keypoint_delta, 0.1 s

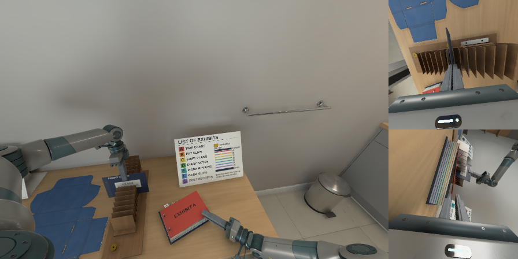R 53 782 369, -85 5 53, -9 -99 -5, 13. L -365 684 507, 4 98 -21, -17 21 96, 2. Base. Camera 852, 0 59 81, 100 0 0

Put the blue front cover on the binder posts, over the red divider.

R500500500499505501499496500 L500500500500499496499501505 B500500500
